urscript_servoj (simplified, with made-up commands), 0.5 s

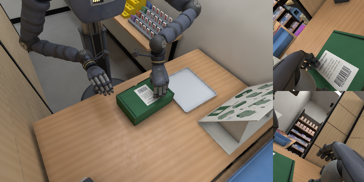R joints -24 26 -31 126 105 40 -91, 423 -148 146, 77 5 -64, 64 -7 77, 63, tips 14 8 124, 21 85 125, 4 86 125, -12 86 122, -27 88 109. L joints 60 34 -85 107 36 -67 58, 496 55 102, -9 3 -100, -93 37 9, 62, tips 15 -8 124, 21 -86 126, 4 -85 125, -13 -86 122, -27 -88 109. Torso joints 780. Base. Camera 856 -309 734, -49 36 -79, 54 84 4
right: servoj([-0.4106, 0.4619, -0.5489, 2.2009, 1.8293, 0.7013, -1.5960])
right: rq_move(88)
right: set_thumb([0.014, 0.008, 0.124])
right: set_index([0.021, 0.085, 0.125])
right: set_middle([0.004, 0.086, 0.125])
right: set_ring([-0.012, 0.086, 0.122])
right: set_little([-0.027, 0.088, 0.109])
left: servoj([1.0432, 0.5912, -1.4884, 1.8735, 0.6256, -1.1696, 1.0194])
left: rq_move(90)
left: set_thumb([0.015, -0.008, 0.124])
left: set_index([0.021, -0.086, 0.126])
left: set_middle([0.004, -0.085, 0.125])
left: set_ring([-0.013, -0.086, 0.122])
left: set_little([-0.027, -0.088, 0.109])
set_torso([0.780])
set_base([0.000, 0.000, 0.0000])

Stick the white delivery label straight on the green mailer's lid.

right: servoj([-0.4059, 0.4615, -0.5481, 2.1978, 1.8365, 0.7001, -1.5996])
right: rq_move(89)
right: set_thumb([0.015, 0.008, 0.124])
right: set_index([0.021, 0.086, 0.125])
right: set_little([-0.027, 0.087, 0.109])
left: servoj([1.0160, 0.5819, -1.4967, 1.8368, 0.6013, -1.1370, 1.0149])
left: rq_move(89)
left: set_middle([0.004, -0.086, 0.125])
set_base([0.000, 0.000, -0.0006])
